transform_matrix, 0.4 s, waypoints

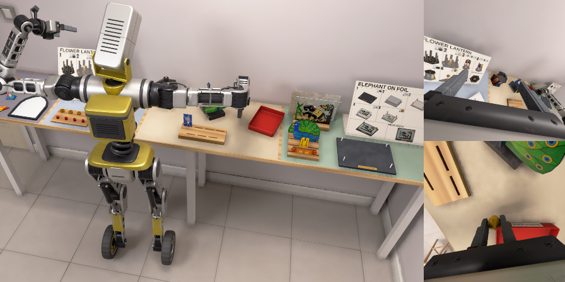R 363 -542 96, 0 -1 -100, 99 -13 1, 25. L 325 308 529, 74 -45 -51, -26 -88 40, 110. Base. Camera -1220 -496 1376, 73 5 -69, 9 -100 3
right matrix: 0.126 0.992 0.005 0.363 0.992 -0.126 -0.007 -0.542 -0.007 0.006 -1.000 0.096; gripper: 0.025
left matrix: 0.627 -0.256 0.736 0.325 0.166 -0.879 -0.448 0.308 0.761 0.403 -0.508 0.529; gripper: 0.110
base: 0.000 0.000 0.000

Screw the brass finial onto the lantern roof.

right matrix: -0.324 0.946 0.000 0.405 0.946 0.324 -0.004 -0.440 -0.003 -0.002 -1.000 0.194; gripper: 0.000
left matrix: 0.627 -0.257 0.735 0.325 0.166 -0.878 -0.448 0.308 0.761 0.403 -0.508 0.529
